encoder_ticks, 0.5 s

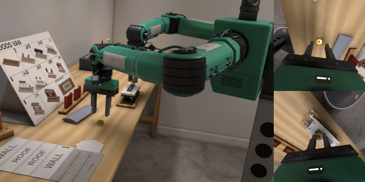R joints 94 -4 -94 89 -86 86 -159, 472 171 88, 0 0 -100, -95 32 0, 24. L joints 81 91 -87 119 88 -85 128, 421 497 51, 0 -1 -100, 98 18 0, 41. Torso joints 595. Base. Camera -123 1309 463, 42 -85 -32, -88 -47 8
3120,2000,981,3060,1069,3027,242,24,2970,3086,1063,3401,3044,1083,3506,41,595,0,0,2048

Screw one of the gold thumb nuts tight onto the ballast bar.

3116,1999,977,3062,1066,3024,246,19,2970,3086,1063,3401,3044,1083,3505,41,595,0,0,2048
